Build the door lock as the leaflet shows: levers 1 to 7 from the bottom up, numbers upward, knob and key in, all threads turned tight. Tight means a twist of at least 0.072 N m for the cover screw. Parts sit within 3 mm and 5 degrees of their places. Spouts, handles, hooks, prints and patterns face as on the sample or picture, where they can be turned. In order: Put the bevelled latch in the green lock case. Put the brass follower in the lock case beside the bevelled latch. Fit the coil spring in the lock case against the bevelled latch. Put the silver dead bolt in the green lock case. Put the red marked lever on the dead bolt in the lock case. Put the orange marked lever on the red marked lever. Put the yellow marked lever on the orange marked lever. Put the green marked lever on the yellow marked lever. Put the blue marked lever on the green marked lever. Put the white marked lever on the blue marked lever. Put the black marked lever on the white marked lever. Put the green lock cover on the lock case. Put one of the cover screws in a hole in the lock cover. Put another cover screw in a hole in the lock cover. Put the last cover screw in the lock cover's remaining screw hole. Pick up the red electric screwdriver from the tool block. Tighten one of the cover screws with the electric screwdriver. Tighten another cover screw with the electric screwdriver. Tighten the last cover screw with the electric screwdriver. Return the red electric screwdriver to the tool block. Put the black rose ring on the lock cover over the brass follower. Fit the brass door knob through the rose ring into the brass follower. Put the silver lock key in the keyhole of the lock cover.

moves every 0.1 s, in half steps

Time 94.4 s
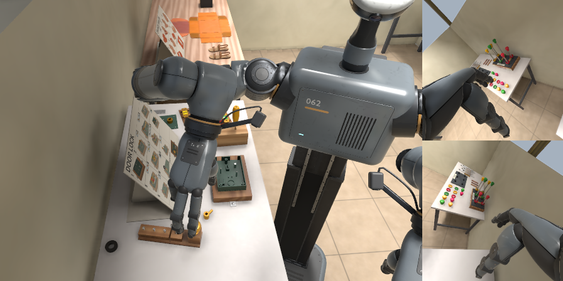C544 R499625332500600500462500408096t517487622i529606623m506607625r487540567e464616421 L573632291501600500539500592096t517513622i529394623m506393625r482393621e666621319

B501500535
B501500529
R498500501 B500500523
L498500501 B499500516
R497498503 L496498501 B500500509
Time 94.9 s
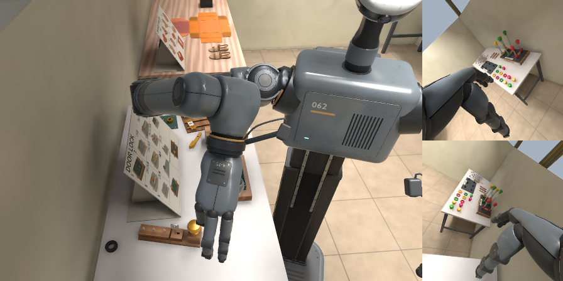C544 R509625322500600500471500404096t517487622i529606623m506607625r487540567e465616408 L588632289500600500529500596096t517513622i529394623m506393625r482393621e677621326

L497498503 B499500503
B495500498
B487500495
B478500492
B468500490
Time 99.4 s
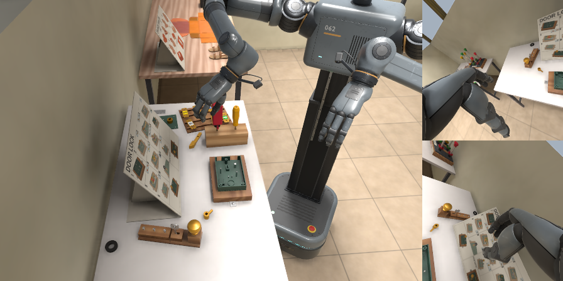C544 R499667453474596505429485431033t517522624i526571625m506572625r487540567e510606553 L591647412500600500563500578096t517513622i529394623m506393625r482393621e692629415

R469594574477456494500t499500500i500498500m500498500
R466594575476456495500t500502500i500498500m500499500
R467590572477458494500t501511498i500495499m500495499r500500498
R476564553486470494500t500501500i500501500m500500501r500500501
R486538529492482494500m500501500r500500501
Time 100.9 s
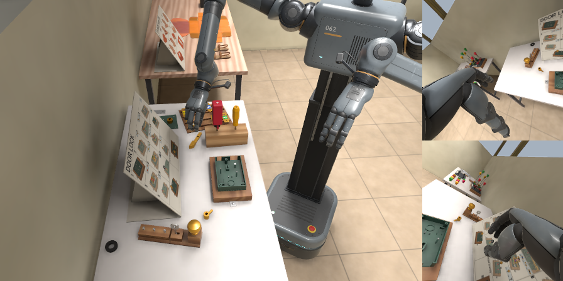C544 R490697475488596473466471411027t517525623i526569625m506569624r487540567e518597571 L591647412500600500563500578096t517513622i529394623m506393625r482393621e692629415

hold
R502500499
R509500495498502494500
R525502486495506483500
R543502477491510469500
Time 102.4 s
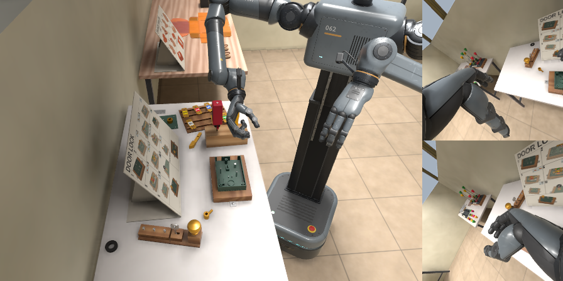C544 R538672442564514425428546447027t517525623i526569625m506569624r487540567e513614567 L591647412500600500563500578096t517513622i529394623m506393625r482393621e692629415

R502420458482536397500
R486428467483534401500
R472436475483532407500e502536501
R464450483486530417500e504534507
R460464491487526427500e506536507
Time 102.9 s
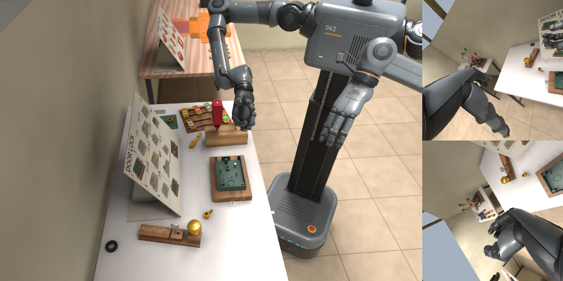C544 R531651433522458412476585454027t517525623i526569625m506569624r487540567e514625568 L591647412500600500563500578096t517513622i529394623m506393625r482393621e692629415

R463476494489522441500e505530503
R468482497492516452500
R477488499494512466500
R487496500497508482500
hold
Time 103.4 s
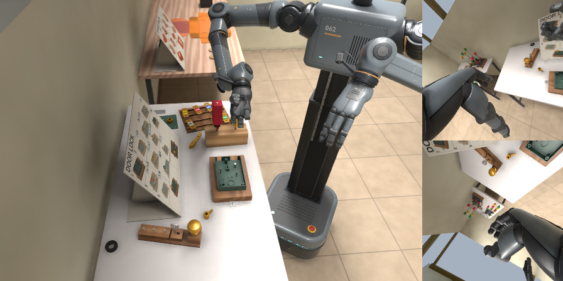C544 R522647432490450414504586449027t517525623i526569625m506569624r487540567e514629568 L591647412500600500563500578096t517513622i529394623m506393625r482393621e692629415

R500500500499500498500
hold
hold
hold
R498498501499502498500
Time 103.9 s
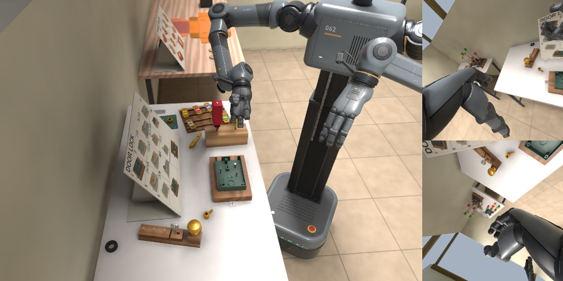C544 R522647432489450414504586449027t517525623i526569625m506569624r487540567e515630569 L591647412500600500563500578096t517513622i529394623m506393625r482393621e692629415

R492496500499504488500
R482494501497508476500e506516505
R472496504493514462500e507522508
R460498507492518450500e509524508
R449500511490522438500e511528509
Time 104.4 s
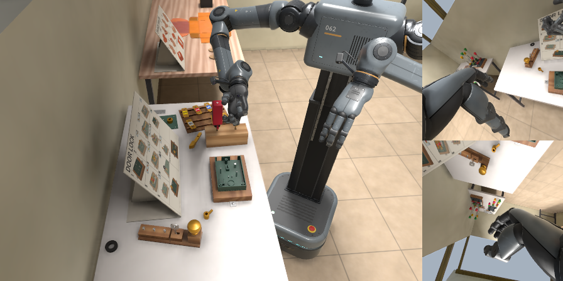C544 R513646433463454420526578443027t517525623i526569625m506569624r487540567e516633570 L591647412500600500563500578096t517513622i529394623m506393625r482393621e692629415

R438508516487528427500e514534513
R431520522486532417500e517538514
R427532530486534408500e520538517 L500500500
R428546540484538403500e525540520
R433560549483540399500e528540525
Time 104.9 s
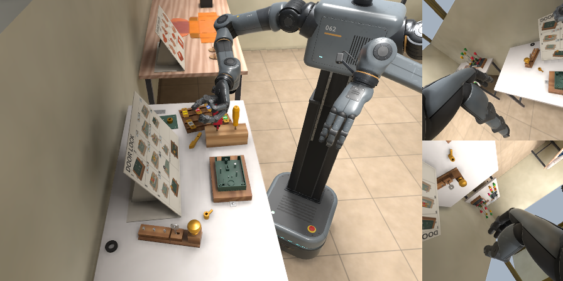C544 R492656443417499444553531421027t517525623i526569625m506569624r487540567e521643574 L591647412500600500563500578096t517513622i529394623m506393625r482393621e692629415

R443572554483542399500e531542522
R455580559483544399500e535540525
R467582564483544399500e538536529
R483580563483542405500e538532529
R497576559484540411500e539530526
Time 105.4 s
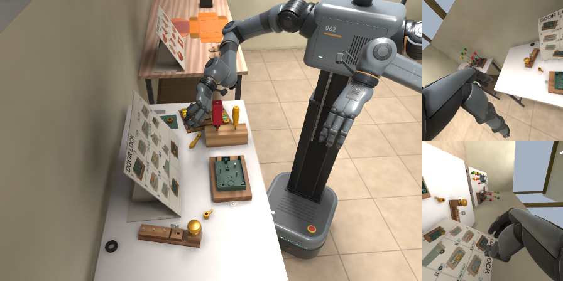C544 R483681460434569471518478404027t517525623i526569625m506569624r487540567e531653582 L591647412500600500563500578096t517513622i529394623m506393625r482393621e692629415

R504568555486536417500e538526524
R512556549487532427500e534518523
R517546543490528436500e531516520
R516534535491524446500
R514524525492520459500
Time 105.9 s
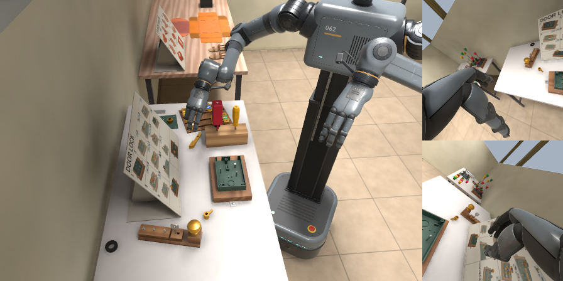C544 R489695473479594474474469409027t517525623i526569625m506569624r487540567e540658588 L591647412500600500563500578096t517513622i529394623m506393625r482393621e692629415

R511516518496514472500
R507510510497508484500
R504504505500502494500
hold
hold
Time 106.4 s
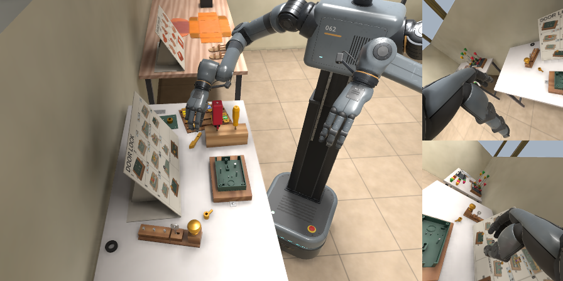C544 R490697475488596474466471411027t517525623i526569625m506569624r487540567e542659590 L591647412500600500563500578096t517513622i529394623m506393625r482393621e692629415

hold
R495518512504478499500
R491538528508458498500e448414513
R486546537510450499500e458438498
R488548537511446501500e467474480
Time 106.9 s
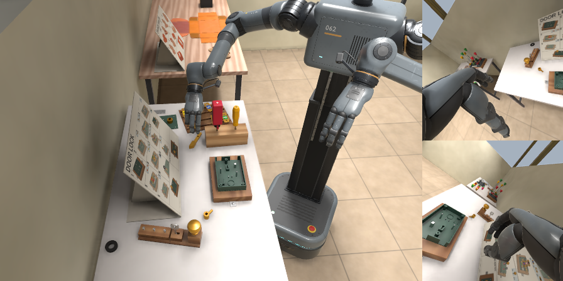C544 R489705481496597478495477403027t517525623i526569625m506569624r487540567e534647591 L591647412500600500563500578096t517513622i529394623m506393625r482393621e692629415

R491548534511442501500e471502467
R491558540513430502500
R491572548516414504500
R491580555517404508500
R492582557518404511500
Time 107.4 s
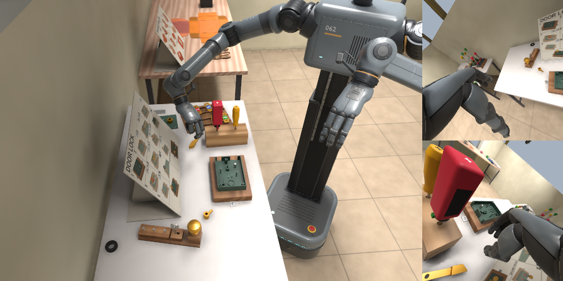C544 R487721493504599490558489419027t517525623i526569625m506569624r487540567e526652576 L591647412500600500563500578096t517513622i529394623m506393625r482393621e692629415

R492580552516414512500
R494574543512430511500
R498564530507454508500
R501550512506480505500
R501530504
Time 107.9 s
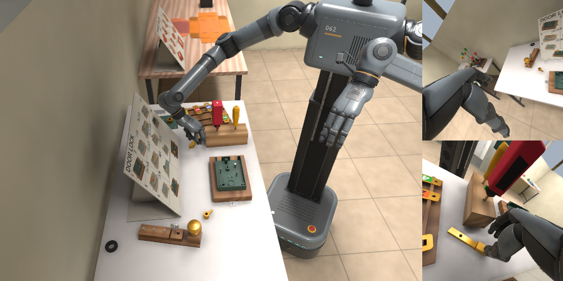C544 R485741503500600500592500460027t517525623i526569625m506569624r487540567e522657561 L591647412500600500563500578096t517513622i529394623m506393625r482393621e692629415

hold
hold
hold
R490504509500498500500
R484510517500494500500
R489516512
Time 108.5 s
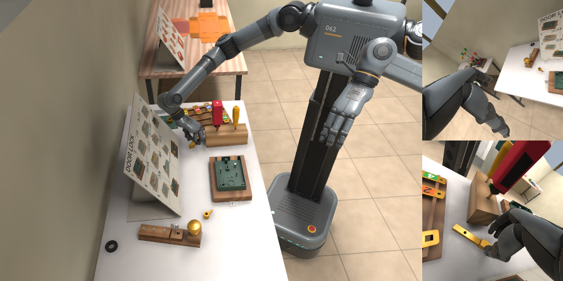C544 R484742505500600500592500461027t517525623i526569625m506569624r487540567e522658558 L591647412500600500563500578096t517513622i529394623m506393625r482393621e692629415

R497520503
R500522500
R500520500
R502512499
R502504499
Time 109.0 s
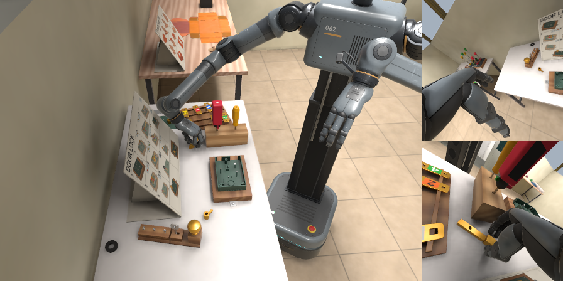C544 R483747505500600500593500462027t517525623i526569625m506569624r487540567e523660555 L591647412500600500563500578096t517513622i529394623m506393625r482393621e692629415

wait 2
Rt500505500i500495500m500495500
hold
Ri500495500
Rt500504500i500495500m500495500
Ri500495500m500495500
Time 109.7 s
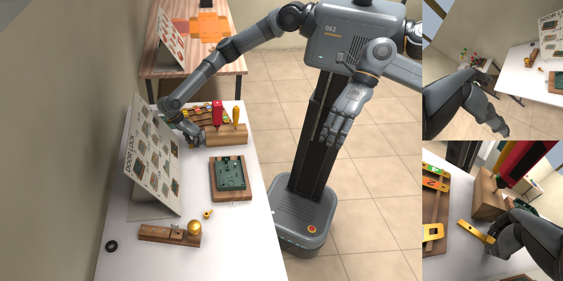C544 R483747505500600500593500462017t517529623i525563625m506563624r487540567e523660555 L591647412500600500563500578096t517513622i529394623m506393625r482393621e692629415

Rt500499500i499495500m500495500
Rt500503499i500498499m500499499
Rt501510497i500497498m500498498r500500498
Rt502517495i500495497m500496497r500500497
Ri499493498m500495498
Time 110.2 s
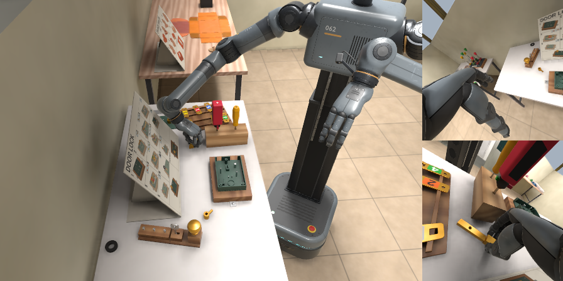C544 R483747505500600500593500462014t517531623i525561624m506562624r487540565e523660555 L591647412500600500563500578096t517513622i529394623m506393625r482393621e692629415

Rm500494498r500500497
Rr500500497
Rr500500497
Rr500500497
hold
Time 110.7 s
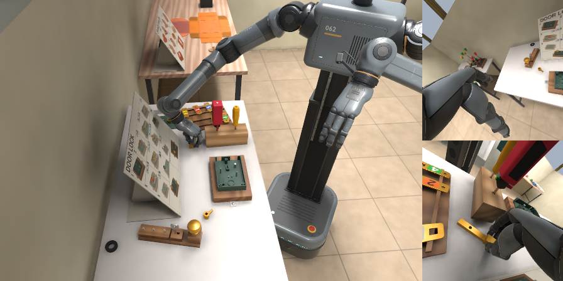C544 R483747505500600500593500462013t517531623i525561625m506561624r487540561e523660555 L591647412500600500563500578096t517513622i529394623m506393625r482393621e692629415

R500486500r500501497
R498460499498504501500
R483436492498522501500
R463422482496548501500r500501499e492466542
R452420470495572504500
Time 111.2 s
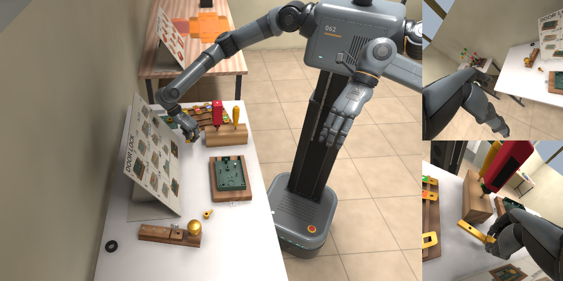C544 R480737504499600499587500451013t517532623i525561625m506561624r487541558e521655562 L591647412500600500563500578096t517513622i529394623m506393625r482393621e692629415

R451424462495588504500
R469430459496592501500r500501499
R500436456496590499500
R528440454498586499500
R555448455497578497500e522462560
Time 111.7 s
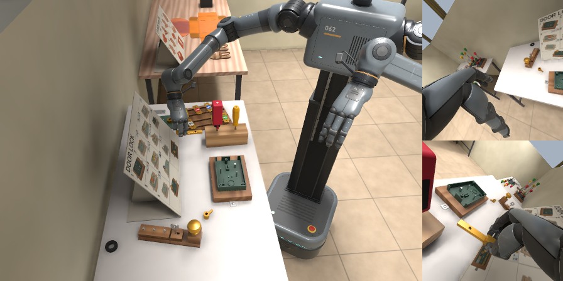C544 R473719493495600499525501403013t517532623i525561625m506561624r486543556e525646580 L590647412500600500563500578096t517513622i529394623m506393625r482393621e691629415

R572456456496570495500e536508546
R577466457496566495500e556564527
R577472459496568495500e561586509
R579482458496574495500
R579500458496584495500
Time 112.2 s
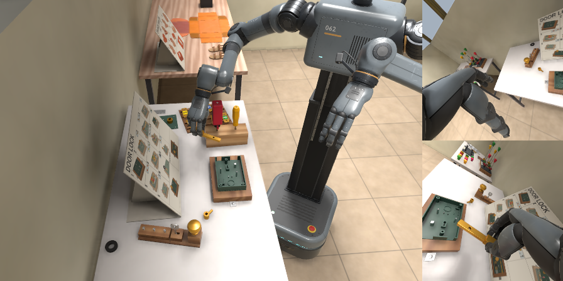C544 R495708480499600499452499412013t517532623i525561625m506561624r486543556e539660585 L591647412500600500563500578096t517513622i529394623m506393625r482393621e692629415

R571520458497590497500
R560548462499592498500
R546568466501590498500
R535572471503578497500
R527562479504560499500e537538427
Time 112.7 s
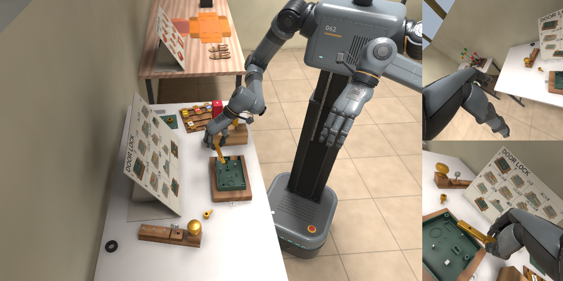C544 R509719471499600498404499470013t517532623i525561625m506561624r486543556e557684564 L591647412500600500563500578096t517513622i529394623m506393625r482393621e691629415

R518548489502538499500
R507530496500518500500
R502514501
hold
R500500500
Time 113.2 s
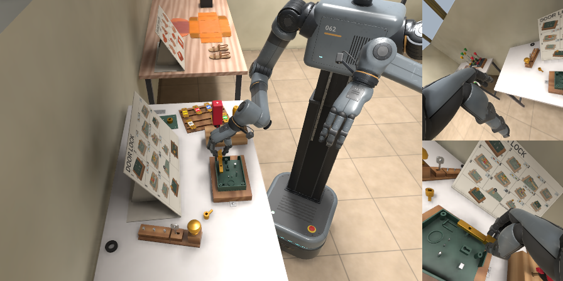C544 R512728469499600500400499495013t517532623i525561625m506561624r486543556e560687558 L591647412500600500563500578096t517513622i529394623m506393625r482393621e692629415

hold
R500502500
R499506502499500502500
R500508506
R500508506499498502500
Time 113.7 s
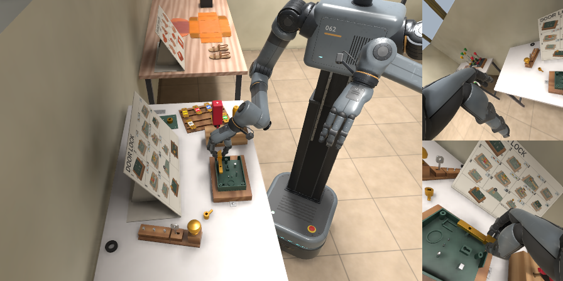C544 R511730470498600499400498495013t517532623i525561625m506561624r486543556e560687559 L591647412500600500563500578096t517513622i529394623m506393625r482393621e692629415

R499508504499498502500
R499506502t501513496i499492497
R499502502499500502500
hold
hold
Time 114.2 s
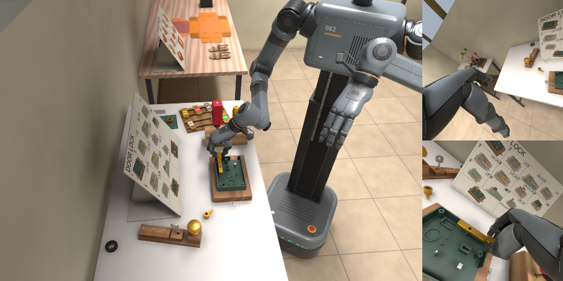C544 R511731471496600498400496494013t517532623i525561624m506561624r486543556e561687560 L591647412500600500563500578096t517513622i529394623m506393625r482393621e692629415

hold
hold
R502500499500502500500
hold
R502502499
R500502500
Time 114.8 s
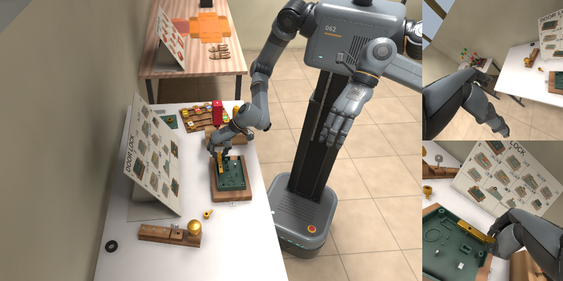C544 R511732470496600498400496495013t516532623i525561624m506561624r486543556e561687560 L591647412500600500563500578096t517513622i529394623m506393625r482393621e692629415

R500502500
R500502500
R500504500
R500510500
R500516500
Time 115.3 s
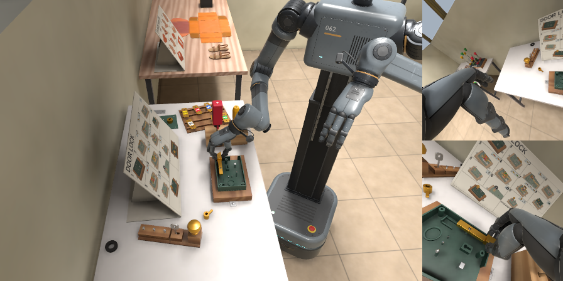C544 R511734470496600498400496495013t516532623i525561624m506561624r486543556e561687560 L591647412500600500563500578096t517513622i529394623m506393625r482393621e692629415

hold
hold
hold
R500504500t501510497i500494498m500496498
Rt500503499i500498499m500499499
Rt500499500i500501500m500501500
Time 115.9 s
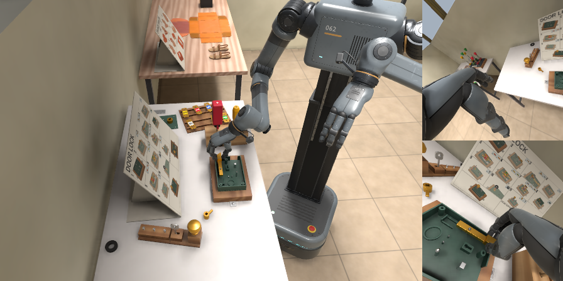C544 R511734470496600498400496495014t516530623i525561624m506561624r486543556e561687559 L591647412500600500563500578096t517513622i529394623m506393625r482393621e692629415

Rt500499500i500502500m500502500
Rt500499500i500503501
R500502500502500499500t500499500m500503501
Rt500498500i500505501m500504501
Ri501506500
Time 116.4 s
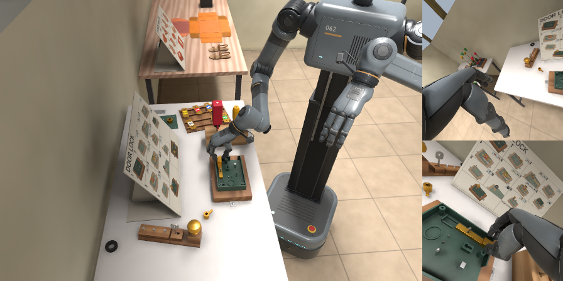C544 R511734470496600499400496495017t516529623i525562624m506564624r486543556e561687559 L591647412500600500563500578096t517513622i529394623m506393625r482393621e692629415

Rt500498500i501506500m500503500
Ri500505500
Rt500498500i500501500m500503500
Rt500497500i500499500
Ri500498500m500502501
hold
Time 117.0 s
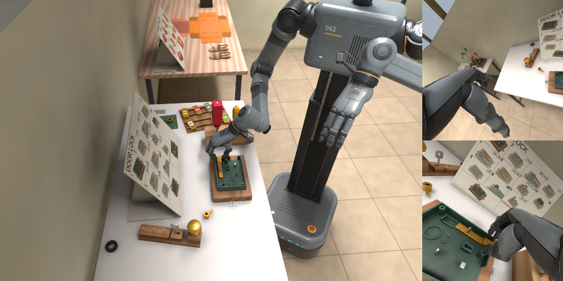C544 R511735470496600499400496495022t516528622i525567624m506566623r486543556e561687559 L591647412500600500563500578096t517513622i529394623m506393625r482393621e692629415

hold
R506474498500496500500t501494501i500503500m500505501r500498504
R515448494500488500500t501493501m500506501r500499505
R544446479500460500500t501496501i500503500m500503500r500500506e480488525
R575458463500432500500t500500501r500499506e469480536
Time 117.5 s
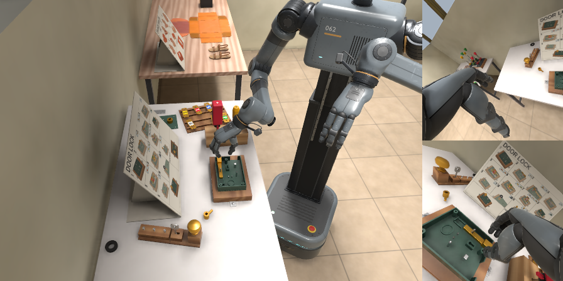C544 R518725467496600498404496474032t517522623i526569624m506571624r487542562e559686562 L591647412500600500563500578096t517513622i529394623m506393625r482393621e692629415

R593468454500416500500m500499500r500499505e464476533
R602474449502408499500e457472523
R602480449502406499500r500500502e448470509
R603484447501404498500e440470493
R605488444501404498500e433470472
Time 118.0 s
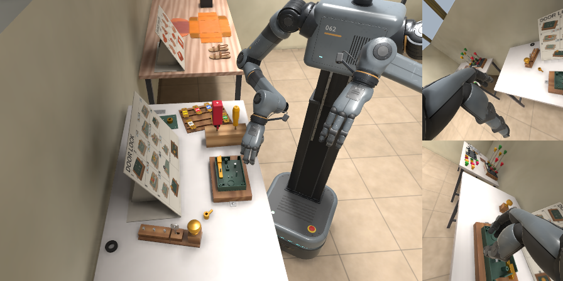C544 R546719453499600499458498409030t517523624i526570624m506571624r487541567e546679565 L591647412500600500563500578096t517513622i529394623m506393625r482393621e692629415

R605490444500404500500e432468451
R607490446500402500500
R605494446502404499500
R605498444502404499500
R601500445500406500500
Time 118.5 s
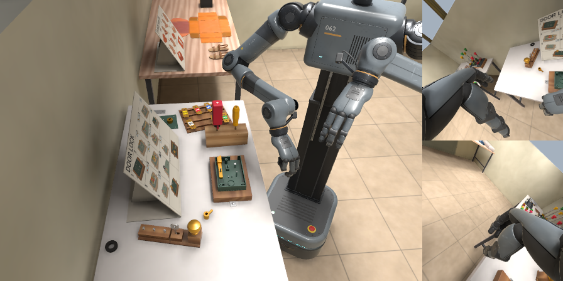C544 R575718438499600500547500411030t517523624i526570624m506571624r487541567e530670544 L591647412500600500563500578096t517513622i529394623m506393625r482393621e692629415

R590502453500418500500
R576502461502430499500
R556502471501448498500
R538500481499466498500
R518500491500484500500
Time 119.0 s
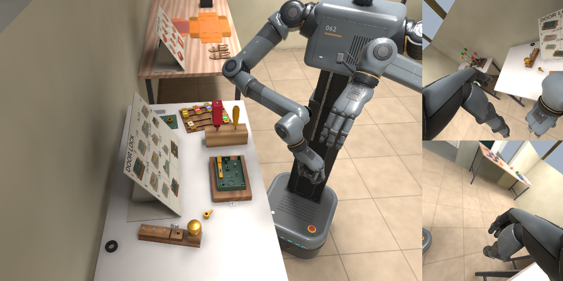C544 R591719430499600500584501446030t517523624i526570624m506571624r487541567e529664520 L591647412500600500563500578096t517513622i529394623m506393625r482393621e692629415

R505500496500494500500
hold
hold
B500500499
B501500492
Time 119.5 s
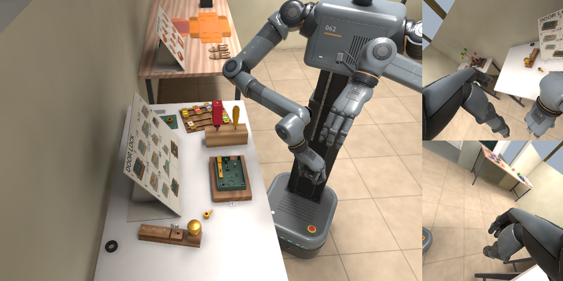C544 R591719430499600500585501447030t517523624i526570624m506571624r487541567e529664519 L591647412500600500563500578096t517513622i529394623m506393625r482393621e692629415

B503500479
B505500462
R494500502 L492500502500502500500 B507500449
B508500439
B509499432
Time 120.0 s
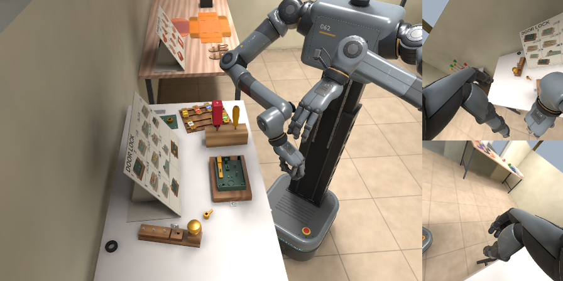C544 R572719437499600500574501433030t517523624i526570624m506571624r487541567e526664533 L568647419500600500576500565096t517513622i529394623m506393625r482393621e672629406

B510499429
B510499428
L500500500 B509499432
B508499438
B507499448
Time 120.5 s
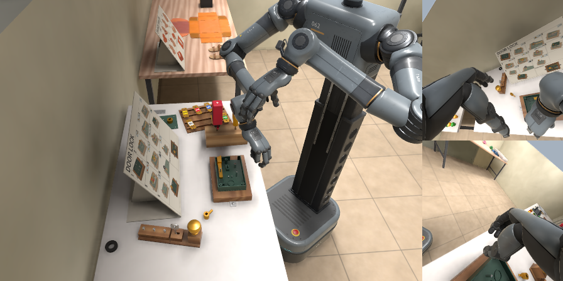C544 R548719452499600500556500417030t517523624i526570624m506571624r487541567e528664558 L541648436500600500589500545096t517513622i529394623m506393625r482393621e635629398

B506500460
B504500474
L505500496 B502500488
R505500496 L507500496 B505500499
B514500505
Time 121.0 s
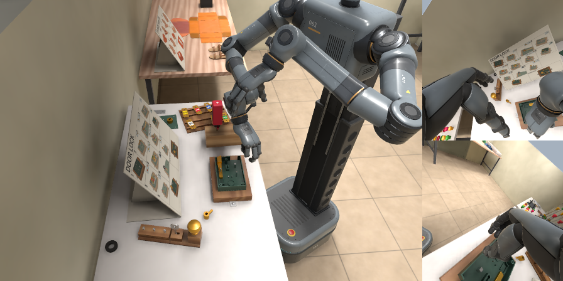C544 R540719458499600500548500413030t517523624i526570624m506571624r487541567e529664566 L532647443500600500593500537096t517513622i529394623m506393625r482393621e622629397

B526500509
B537500512
L485506492 B546501515
B553501517
B557501517
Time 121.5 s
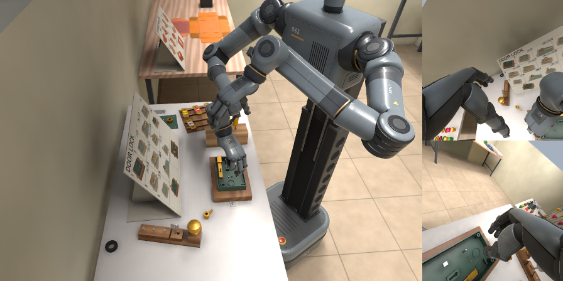C544 R523719440499600500553500415030t517523624i526570624m506571624r487541567e509664549 L515648424500600500591500542096t517513622i529394623m506393625r482393621e610629385

B559501516
B559501517
B556501516
B550501514
B543501512
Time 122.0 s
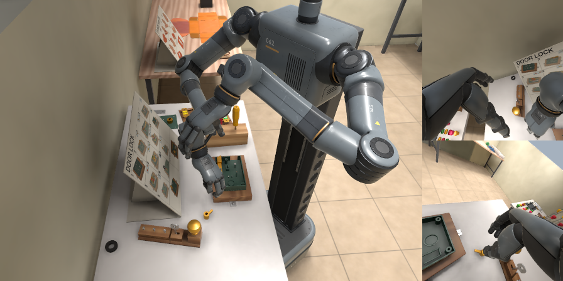C544 R503720416500600500558501419030t517523624i526570624m506571624r487541567e482664524 L496648400500600500588500547096t517513622i529394623m506393625r482393621e593629367

B534500509
B524500506
B512500504
R504496505498500501500
hold
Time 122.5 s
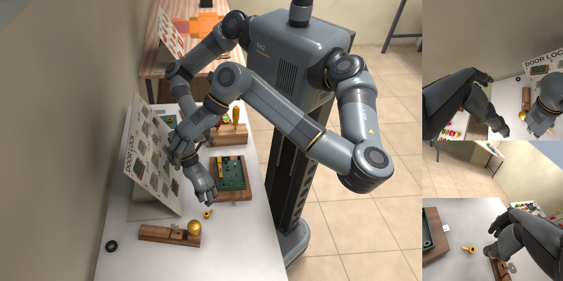C544 R498719409500600500559500420030t517523624i526570624m506571624r487541567e473664515 L492648393500600500587500549096t517513622i529394623m506393625r482393621e587629360

hold
hold
hold
hold
hold
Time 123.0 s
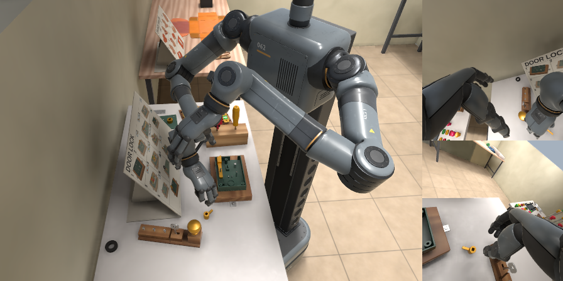C544 R498719409500600500559500420030t517523624i526570624m506571624r487541567e473664515 L491648393500600500587500549096t517513622i529394623m506393625r482393621e587629360

hold
hold
R500504500
R502530499
R504560499
